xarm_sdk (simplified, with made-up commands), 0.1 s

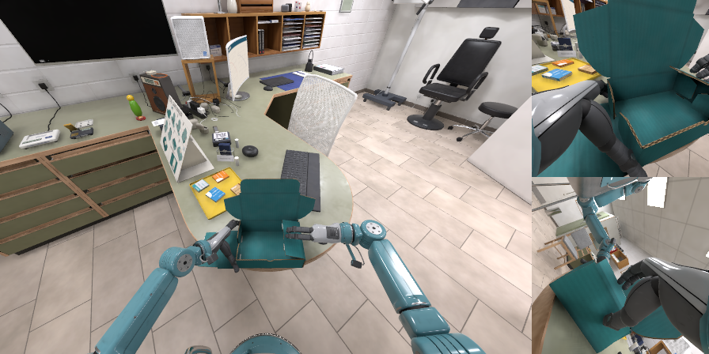R 434 -98 823, 30 71 -63, -20 70 69, 63, tips 12 6 124, 21 85 125, 4 83 125. L 425 85 768, -1 -70 -72, -100 1 1, 96, tips 11 33 110, 19 -128 108, 4 -127 111. Base. Camera 147 1 1376, 72 1 -70, 1 -100 0
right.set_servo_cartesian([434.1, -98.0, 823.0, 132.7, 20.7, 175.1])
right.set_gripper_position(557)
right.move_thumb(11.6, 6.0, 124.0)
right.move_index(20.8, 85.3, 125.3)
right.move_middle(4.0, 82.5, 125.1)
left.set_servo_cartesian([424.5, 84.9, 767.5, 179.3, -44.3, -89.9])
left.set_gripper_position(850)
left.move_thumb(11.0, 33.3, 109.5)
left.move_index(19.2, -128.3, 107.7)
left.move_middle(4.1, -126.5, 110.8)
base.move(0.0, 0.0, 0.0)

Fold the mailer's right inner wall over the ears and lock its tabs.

right.set_servo_cartesian([432.9, -94.4, 821.6, 132.3, 20.6, 175.3])
right.set_gripper_position(412)
right.move_thumb(15.6, 17.5, 124.0)
right.move_index(20.8, 81.9, 125.3)
right.move_middle(4.0, 80.9, 125.1)
left.set_servo_cartesian([425.1, 81.6, 768.2, 179.6, -44.3, -89.9])
left.move_thumb(14.9, 30.8, 110.0)
left.move_index(20.9, -125.9, 109.4)
left.move_middle(4.1, -127.9, 109.5)
